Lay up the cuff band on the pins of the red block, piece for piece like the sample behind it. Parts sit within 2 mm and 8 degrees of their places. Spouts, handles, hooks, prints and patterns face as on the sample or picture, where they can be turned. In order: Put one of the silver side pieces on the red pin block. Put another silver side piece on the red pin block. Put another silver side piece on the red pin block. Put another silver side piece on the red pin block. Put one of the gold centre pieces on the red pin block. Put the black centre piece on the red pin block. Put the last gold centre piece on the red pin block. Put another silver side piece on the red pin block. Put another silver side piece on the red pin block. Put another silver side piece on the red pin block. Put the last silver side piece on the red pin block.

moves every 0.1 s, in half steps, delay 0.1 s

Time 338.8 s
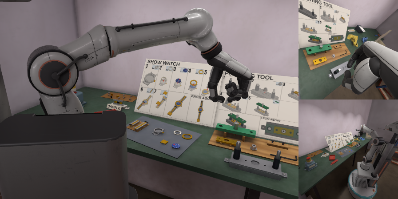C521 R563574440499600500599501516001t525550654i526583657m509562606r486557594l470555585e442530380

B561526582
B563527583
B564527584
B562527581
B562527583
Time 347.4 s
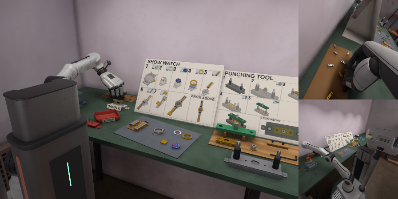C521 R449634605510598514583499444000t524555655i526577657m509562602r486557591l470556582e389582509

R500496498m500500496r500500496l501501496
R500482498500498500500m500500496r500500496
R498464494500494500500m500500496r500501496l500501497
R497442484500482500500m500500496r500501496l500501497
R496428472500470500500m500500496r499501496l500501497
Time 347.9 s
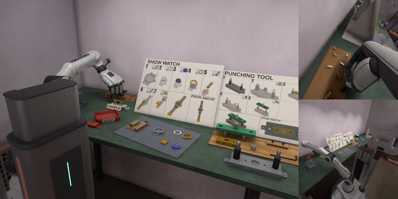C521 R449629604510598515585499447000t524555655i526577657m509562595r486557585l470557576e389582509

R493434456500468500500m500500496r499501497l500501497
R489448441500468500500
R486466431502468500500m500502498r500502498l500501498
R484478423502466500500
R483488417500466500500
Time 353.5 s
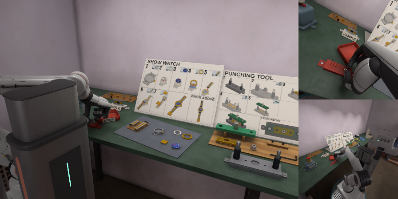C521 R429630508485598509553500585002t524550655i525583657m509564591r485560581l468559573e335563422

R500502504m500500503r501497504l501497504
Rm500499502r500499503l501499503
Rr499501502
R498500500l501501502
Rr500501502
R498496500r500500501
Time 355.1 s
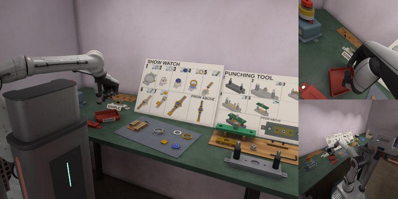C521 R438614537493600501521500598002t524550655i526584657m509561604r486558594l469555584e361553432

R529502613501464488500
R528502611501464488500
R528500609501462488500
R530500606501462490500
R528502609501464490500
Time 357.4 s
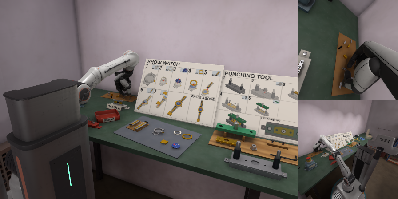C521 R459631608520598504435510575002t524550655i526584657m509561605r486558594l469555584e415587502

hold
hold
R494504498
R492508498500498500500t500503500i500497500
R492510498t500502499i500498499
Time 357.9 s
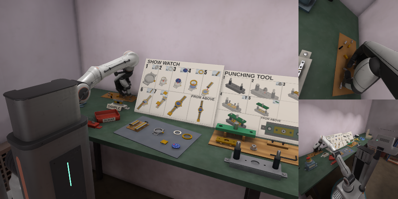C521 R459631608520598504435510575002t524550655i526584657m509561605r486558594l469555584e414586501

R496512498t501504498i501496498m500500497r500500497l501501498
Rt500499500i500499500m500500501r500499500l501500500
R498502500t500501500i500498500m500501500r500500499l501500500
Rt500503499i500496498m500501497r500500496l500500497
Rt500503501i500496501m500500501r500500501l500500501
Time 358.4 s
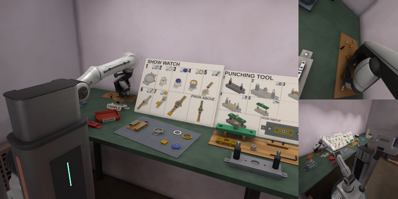C521 R458634608519598504434510574000t524552654i526580656m509562604r486557592l470556583e413585501

Rt500503501i500497501
Rt500503501i500497501
Rt500504501i501496500
Rt500500499i500498499
Rt501503498i501496497m500501497r500500497l500500498
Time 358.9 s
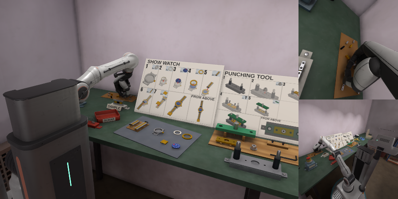C521 R458633608519598504434510574000t524556656i526577658m509561605r486557594l470555584e413585501

Rt501505496i501494495m500499495r500500496l501501496
Ri501494497m500500495r500500496
Rt501506497m500500495r500500496l501501496
R498490498m500500495r500500496l501501497
R498472498m500500496r500501496l501501497
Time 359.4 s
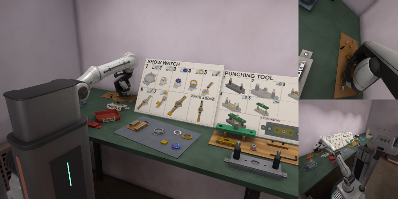C521 R458633608519598504434510574000t525555655i526577657m509562598r486557588l470557579e414585501

R495450490502508498500m500500496r500501496l500501497
R493428478502518500500m500500496r500501496l500501497
R486424461502524500500m500500496r499501496l500501497
R483446447502524500500
R476462435502524500500t501507497m500502498r499501497l500501498
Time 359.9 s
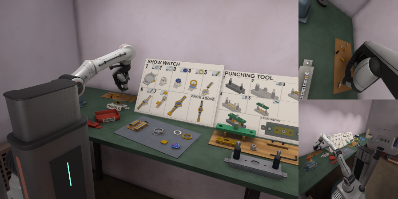C521 R456619602520598502445509583000t525555655i526577657m510562591r486558582l470559574e410578496

R474474427502526500500
R471484420502528500500m500502498r500502498
R469492412502530500500
R466498406502534500500
R464498400502536500500
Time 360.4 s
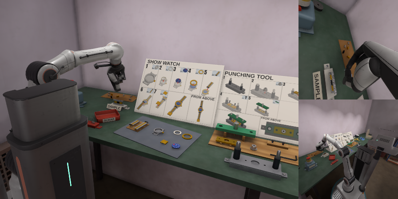C521 R449614581520598500469507595000t524555655i526577657m510564589r486560579l469559573e393558470

R464498396502536500500
R464498398502536502500
R464500396502538502500
R466500398500538500500
R464500398500538500500
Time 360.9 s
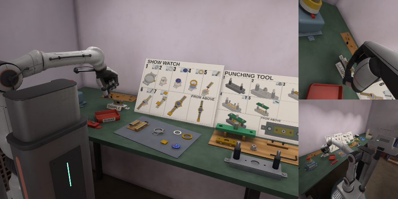C521 R439614553519598497504502600000t524555655i526577657m510564589r486560579l469559573e372551441

R464500398500536502500
R466500398498534502500
R466502400498534500500
R466508404498534500500
R469514410498532502500
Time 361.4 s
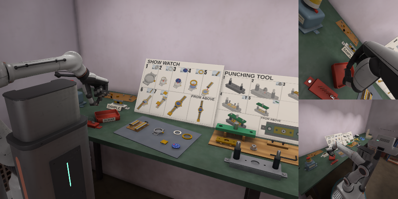C521 R430615526517598494536499593000t524555655i526577657m510564589r486560579l469559573e354558415

R476520425498530502500
R483522445496524500500
R488524465496514500500
R493518480
R498508492
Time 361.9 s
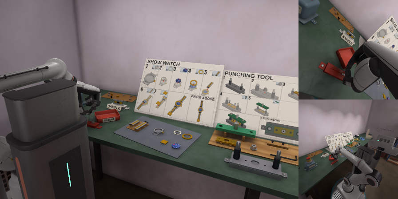C521 R425621510515599492555498584000t524555655i526577657m510564589r486560579l469559573e345569399

hold
R500500502
hold
R500502502498500502500
R502504504496500502500
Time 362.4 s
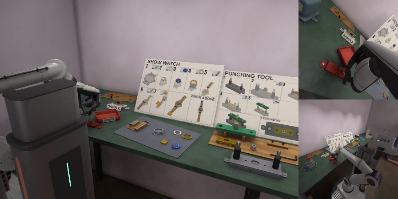C521 R425621509515598491555499584000t524555655i526577657m510564589r486560579l469559573e345569399

R504506506494498502500
R504508506
R504508504500500500500
R502510500
R502510500
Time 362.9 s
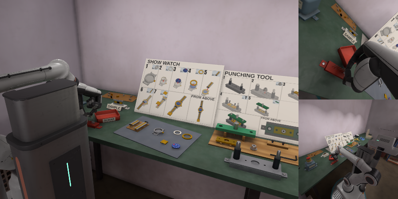C521 R425623510513598489554502584000t524555655i526577657m510564589r486560579l469559573e346567401

R500512500
R500512500
R500512500
R500512500
R500516500
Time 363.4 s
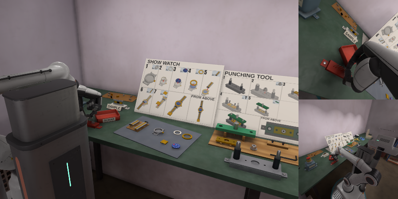C521 R425626510514598489554502584000t525555655i526577657m510564589r486560579l469559573e346567401

R500512500
R500512500
R500512500
R500512502
R500512502t501505497i501495497
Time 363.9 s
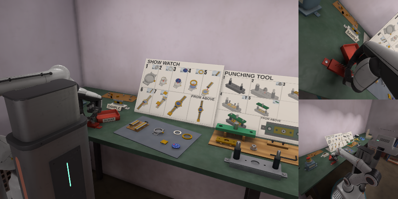C521 R425629510514598489554502584000t525555655i526577657m510564589r486560579l469559573e346567401

Rt500502499i500498499
Rt500499500i500501500
Rt500499500
Rt500498500i500503500
R500500500t500497500i499503500
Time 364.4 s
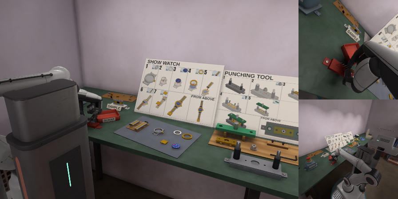C521 R425630510514598489554502584000t524554655i526578657m510564589r486560579l469559573e346567401

Rt500495500i499505500m500500501r500500501l500500501
Rt500497500i499504500m500499507r500497504l500500504
Rt500499500m499499508r500497509l501497507
R500500502m499500508r500499506l500498504
Rm499502506r500500503l501497505
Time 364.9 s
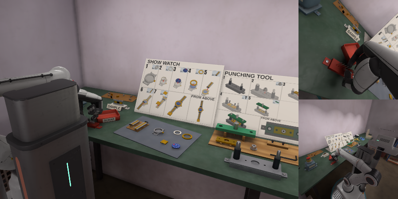C521 R425630510514598489554502584002t524550655i525583657m509563595r486557584l469558577e346567401

R500500502m500500503r500500503l501498504
Rm500500503l501498504
Rm500500503r500500503l501500503
Rm500500503r500500503
R500494500m500500503r500500503
R500478500
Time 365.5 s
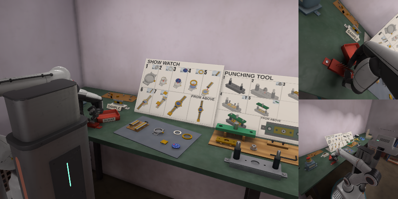C521 R426630510514598489554502584002t524550655i525584657m509563602r486557591l470555584e346567401

R502458506m500499502
R507436516m500499502
R516432535
R532450566500502500500
R541474590502502502500
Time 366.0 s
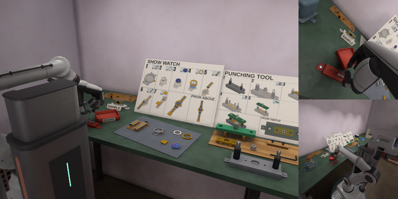C521 R427620512514598489554502584002t524550655i525584657m509562605r486557593l470555584e348564404

R542490600504502502500
R538494602506504500500
R532500602506504500500
R528502603508504500500
R524500607510506501500
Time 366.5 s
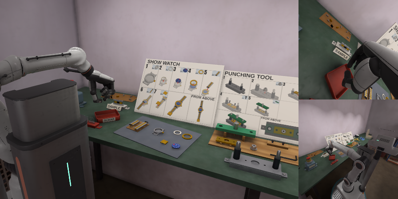C521 R438614539512599490557501582001t524550655i525584657m509562605r486557593l470555584e364553426

R518500607510506501500
R512500607510506499500
R506500608510506499500
R500500608510506501500
R496500606510506501500i501499499m499500501
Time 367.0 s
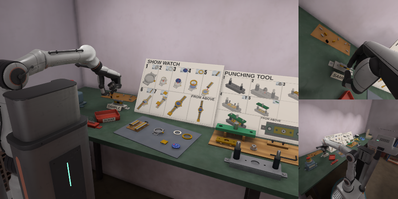C521 R442614568510599496561497579001t524550655i525584657m509562605r486557593l470555584e376551448

R490500607510506501500
R484500607512506501500
R480502603510506499500
R476504604510506499500i499500500m501500500
R470510602508506502500
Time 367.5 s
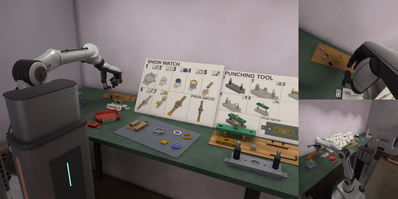C521 R440614597508600502566493575001t524550655i526583657m508561606r486557593l470555584e383556470

R468520596508504502500
R465536590508502500500
R468546574506502500500
R475552556506502500500
R484548535
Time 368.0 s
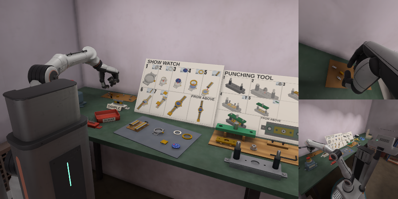C521 R432622622508600505569491572001t524550655i525584657m509561606r486557593l470555584e385565491

R491540519
R494526508
R498512502
hold
R500498498
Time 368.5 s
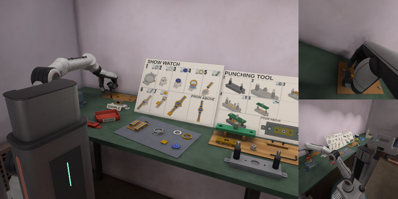C521 R429631628508599507569489571001t524550655i525584657m509561606r486557593l470555584e384568495

hold
hold
hold
R500498496
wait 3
R498502502
R496506506500498500500t500503500i500497500
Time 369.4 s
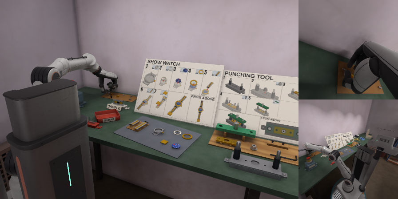C521 R430631628508599508569489571001t524550655i525584657m509561606r486557593l470555584e384568494

R496510506t500502499i500498499m500500499
R498510504t501504498i501496498m500500496r500500497l500501498
R498506500t500500499i500499500m499501500r500500501l500500501
R498502498t500501500i500498500m499500500r500500499l500500499
R500498498t500503499i500497499m500500496r500501496l500501497
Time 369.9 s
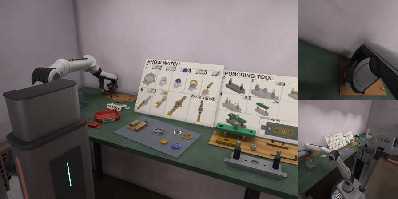C521 R429634629508599507569489572000t525553653i526580656m509562603r486557592l470556583e385569496

Rt500499501i500499500m500500501r500500501l500500501
Rt500501500i500498500m500500501r500500501l501500500
Rt500503501i500497501m500500504r500500504l501499503
Rm500501502
Rt500504501i501496501l500500501
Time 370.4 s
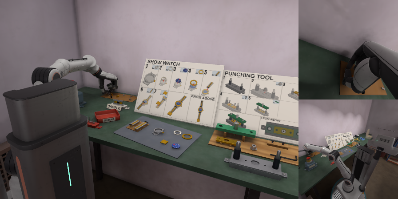C521 R429634629508599507569489572000t525555654i526578656m509561604r486557593l470556584e385569496

Rt500500499i500499499
Rt500502498i500497498m500500498r500500498l500500498
Rt500504497i500496497m500500495r500500496l501500496
Rr500500496
Rt500503499m500500495r500500496l501501496
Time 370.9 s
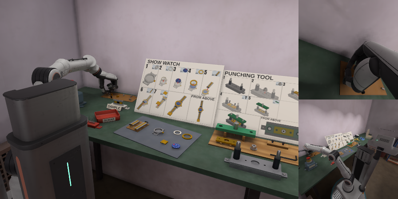C521 R429634629508599508569489572000t525556654i526576656m509562604r486557593l470555584e385569496

hold
Rt500501500i500500499m500500499r499500499l500500499
Rt500497501i499504501m500500503r499500503l500500502
Rt500495501i499506501m500498505
R500496498m499499505r500500503l500500502
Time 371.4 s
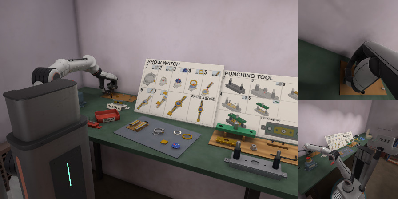C521 R429634629508599507569489572000t524557654i526576655m509562599r486557589l470556580e385569496

Rm499500503r500500503l500500503
Rm500501502
Rt500497500i500503500m500501502l500500502
R498486498
R500476496t500498500l501499501
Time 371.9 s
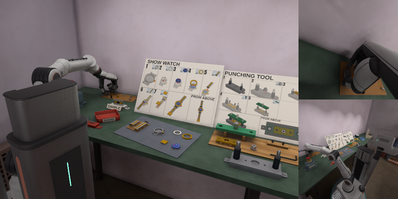C521 R429633629508599507569489572000t524551655i526583656m509562605r486557593l469556584e385569496

R502482492
R501494488500502502500
R499500490
R500498494
hold
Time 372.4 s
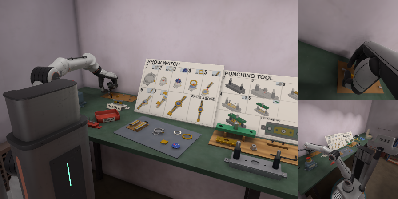C521 R429631628507599508569490571002t524550655i526584656m509562606r486557594l470555585e384568494

hold
R498504504500496500500
R498508508500492498500t500503500i500498500
R498512508500490498500t500502500i499499500m500500499l500500499
R498512504t500504499i500497499m500500497r500500497l500501497
R500508500502496502500t500499500i499500500m499500500r500500501l500501500
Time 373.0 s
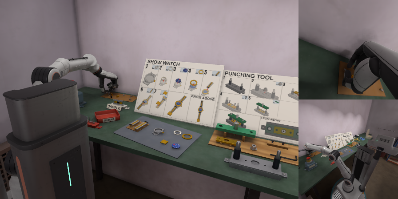C521 R429632629507599507566490575000t524552655i526583656m509562605r486557594l470555585e385568495

R500502498t500502499i500498499m499500500r500501500l501500500
R500498498500500500500t500500501i500499501m500500502r500500502l500499502
Rt500501500i500499500m501500500r500500499l500499500
Rt500503499i501497499m500500497r500500497l500500498
Rt500501500i501499500m499500501r500500501l501500500
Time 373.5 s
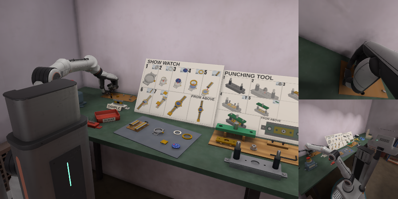C521 R429634629507599508565490575000t524553655i526581657m509561605r486557594l469555585e385568495

Rt500502499i500498499m500500499r500500499l501501499
Rt500503501i500497501m500500502r500500502l500500501
Ri500496501l500500501
Rt500503501i500496501
Rt500500499i500499499
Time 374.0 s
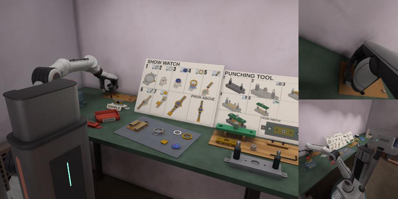C521 R429634629507599508565490575000t524557655i526578658m509561605r486557594l470555584e385568495

Rt501502498i501497497m500501498r500500497l501500498
Rt501505497i501495496m500500495r500500496l501501496
Rt501505497r500500496
Rt501506497m500500495r500500496l501501496
Ri501495497m500500496r500500496l501501497
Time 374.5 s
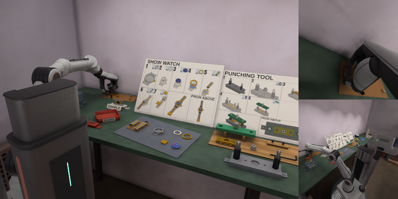C521 R429634629507599508565490575000t524556655i526578657m509561600r486557590l470556581e385568495

Rm500500496r500501496l501501497
Rm500500496r500501496l500501497
R500494498m500500496r500501496l500500497
R500480498m500500496r499501496l500501497
R500460496m500501496r499501497l500501497
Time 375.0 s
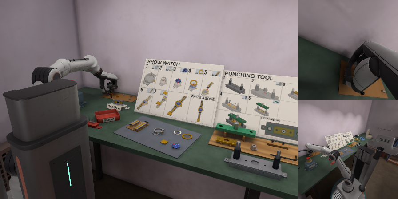C521 R429633629507599508565490575000t525556655i527578656m509562593r486558583l470558575e385568495

R501436482
R504420464m500502498r500502498l500501498
R510424437500498500500
R513446411498498502500
R514472397498498502500
